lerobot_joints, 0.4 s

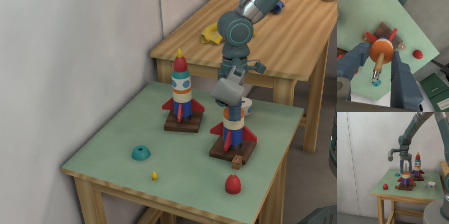R joints -37 22 110 5 47 14, 422 312 140, -2 6 -100, -34 94 6, 55. Torso joints 80. Base. Camera 151 1320 823, 36 -77 -54, -92 -38 -7
{"j1.pos": -36.8, "j2.pos": 21.7, "j3.pos": 110.0, "j4.pos": 4.6, "j5.pos": 47.1, "j6.pos": 13.5, "grip.pos": 61, "t1.pos": 80.2, "forward.pos": 0.0, "left.pos": 0.0, "turn_left.pos": 0.0}

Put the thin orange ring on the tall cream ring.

{"j1.pos": -36.7, "j2.pos": 21.9, "j3.pos": 110.0, "j4.pos": 4.7, "j5.pos": 47.0, "j6.pos": 13.4, "grip.pos": 76, "t1.pos": 80.0, "forward.pos": 0.1, "left.pos": -0.1, "turn_left.pos": 0.0}
